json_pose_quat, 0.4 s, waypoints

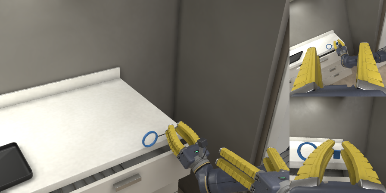R 615 -200 64, 61 -70 37, -74 -67 -5, 19. L 426 88 204, 42 -90 -7, -89 -40 -20, 110. Camera 582 704 696, 13 -86 -49, -99 -15 0
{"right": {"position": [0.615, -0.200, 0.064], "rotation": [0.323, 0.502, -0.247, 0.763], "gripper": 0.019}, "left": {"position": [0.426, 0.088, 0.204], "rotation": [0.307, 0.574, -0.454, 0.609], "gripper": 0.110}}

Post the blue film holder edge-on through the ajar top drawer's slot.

{"right": {"position": [0.616, -0.200, 0.040], "rotation": [0.326, 0.494, -0.249, 0.766], "gripper": 0.013}}
